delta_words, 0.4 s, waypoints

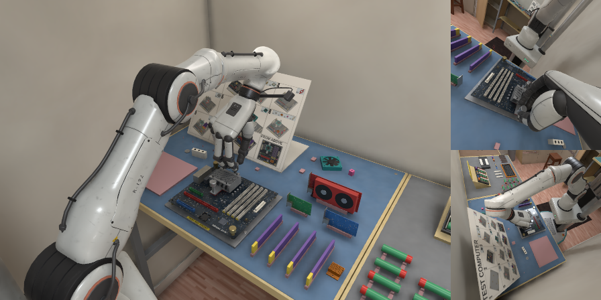R 9 591 814, 0 100 1, -72 0 -70, 14, tips 21 48 176, 34 83 177, 9 84 178, -14 61 80, -31 59 72. Base. Camera 667, -2 56 83, 100 4 0

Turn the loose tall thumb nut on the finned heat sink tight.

R left 1 up 1 away 1 ccw 50 tipright 1 close 1t500501500i500500500m500500500r500500500l501499500 B500500500
